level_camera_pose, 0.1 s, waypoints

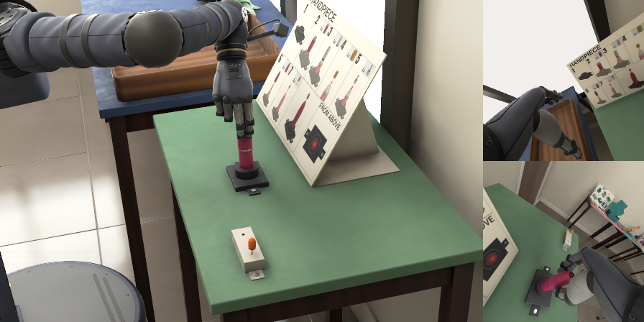R -35 705 1323, 0 100 -1, 4 -1 -100, 23, tips 16 26 124, 24 64 125, 7 64 125, -10 43 56, -22 42 51. L -123 488 1672, 0 100 0, -92 0 -39, 96, tips 15 12 123, 21 -106 124, 4 -106 125, -13 -107 122, -28 -104 102. Base. Camera 822, -3 51 86, 100 6 0
R491676581500600499504499400023t500500500i500500500m500500500r500500500l500500500 L469622668500600500408500461096t500500500i500500500m500500500r500500500l500500500 B500500500

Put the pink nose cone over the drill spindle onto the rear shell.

R491677581500600499528499404030t500496500i500504500m500504500l501499500
